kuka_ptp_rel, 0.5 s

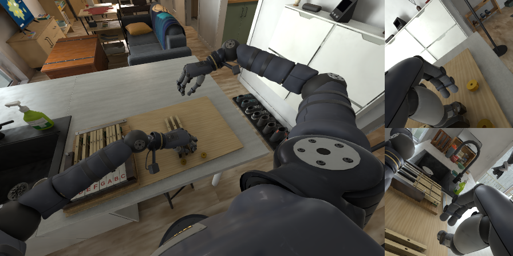R joints 63 71 -60 91 138 -63 -70, 519 -281 1132, 11 42 -90, 24 87 43, 14, tips 15 32 124, 24 61 125, 6 61 126, -10 40 66, -21 39 59. L joints 59 12 -85 95 89 -36 -34, 364 -195 980, -7 -38 -92, 18 90 -39, 13, tips 15 -33 124, 24 -61 125, 6 -61 125, -10 -40 66, -21 -39 60. Torso joints 793. Base. Camera 113 -42 1498, 51 -34 -79, -55 -83 0

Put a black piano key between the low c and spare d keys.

R: GRIP(14.3)
L: PTP_REL {A1 -1.99, A2 -0.18, A3 -0.41, A4 -1.71, A5 0.33, A6 0.71, A7 -2.88}
L: GRIP(13.2)
